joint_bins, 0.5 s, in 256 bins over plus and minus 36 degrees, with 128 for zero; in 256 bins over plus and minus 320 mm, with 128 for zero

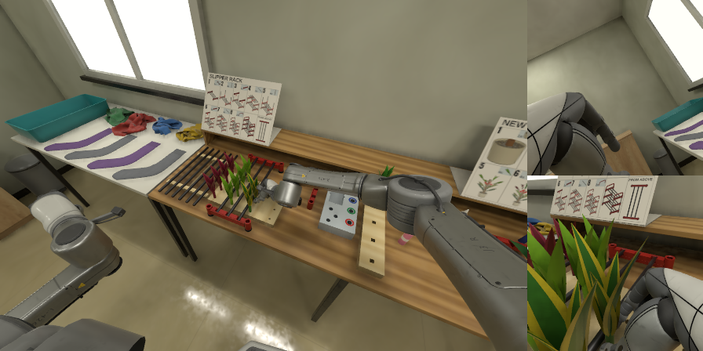R joints 72 16 -88 64 -140 28 -79, 670 172 63, -3 56 -83, 100 5 0, 9, tips 16 33 134, 16 69 136, 7 47 80, -11 44 71. L joints -29 50 1 130 -38 -89 97, 353 638 261, 34 64 -68, -15 -68 -72, 14, tips 15 -29 134, 17 -72 135, 7 -47 80, -11 -44 71. Torso joints 749. Base. Camera 135 21 713, 71 16 -69, 22 -98 0

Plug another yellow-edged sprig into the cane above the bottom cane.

128 128 128 128 128 128 128 0 129 132 128 128 124 128 128 128 128 128 128 128 128 128 128 128 128 128 128 35 128 128 128 128 128 128 128 128 128 128 128 128 128 128 128 128
